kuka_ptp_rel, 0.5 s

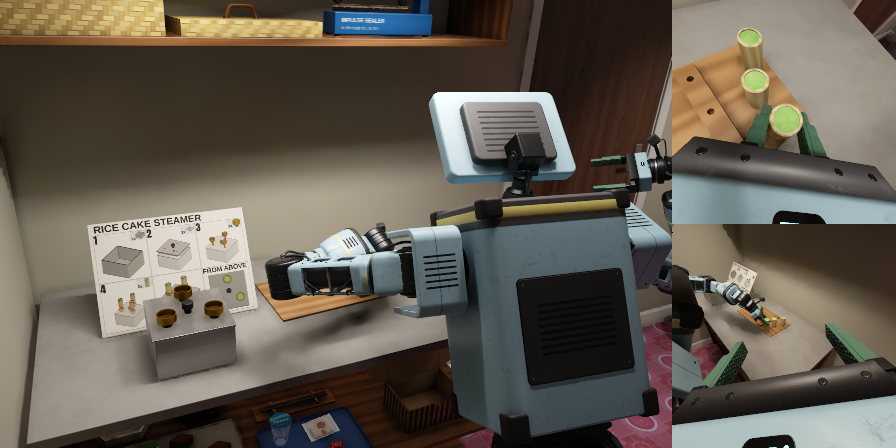R joints 42 59 63 132 -52 90 -17, 278 -347 1236, 59 77 -25, 80 -50 34, 110. L joints 92 50 -77 122 -138 57 44, 534 126 880, 58 -40 -71, -56 -83 0, 36. Torso joints 393. Base. Camera -856 716 1642, 88 -27 -38, -28 -96 4

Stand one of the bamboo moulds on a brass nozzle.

R: PTP_REL {A1 0.09, A2 0.22, A3 -0.06, A4 -0.11, A5 0.04, A6 -0.12, A7 0.02}
L: PTP_REL {A1 6.62, A2 9.42, A3 5.46, A4 5.07, A5 5.13, A6 10.84, A7 9.81}
L: GRIP(0.2)
SET_torso({t1 -1.0})
